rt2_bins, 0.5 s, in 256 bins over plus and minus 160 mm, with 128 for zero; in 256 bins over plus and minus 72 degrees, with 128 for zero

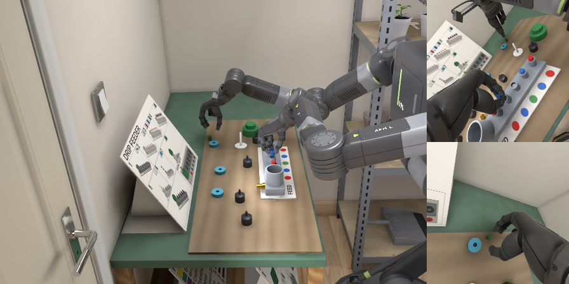R 637 -413 77, 0 1 -100, 83 -56 -1, 38, tips 15 20 124, 24 73 125, 7 73 125, -10 40 66, -21 39 60. L 431 -170 99, 0 0 -100, -89 46 0, 4, tips 15 -35 124, 24 -51 125, 7 -58 125, -10 -43 55, -22 -41 51. Base. Camera 565 1095 843, 4 -87 -49, -100 -1 -7

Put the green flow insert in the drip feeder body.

0 134 124 127 128 128 124 154 128 128 128 128 128 128 128 128 128 128 128 128 128 128 128 128 128 128 128 128 128 255 127 128 129 129 127 129 128 129 127 128 128 128 128 128 128 128 128 128
